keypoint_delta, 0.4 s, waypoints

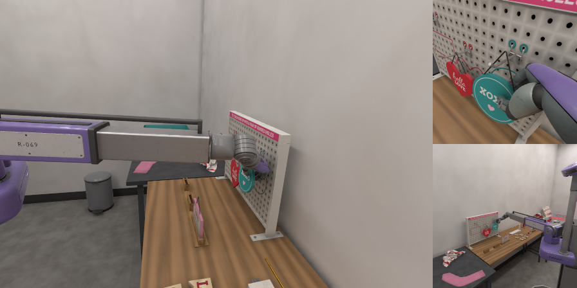R 141 336 742, -18 86 47, 84 -11 53, 4, tips 18 48 119, 22 70 123, 3 63 124, -13 68 119, -27 70 108. Base. Camera 567, 2 29 96, 100 -6 0

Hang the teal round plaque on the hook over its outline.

R505511502505500502498501497t501510495i501497499m501494498l500499500
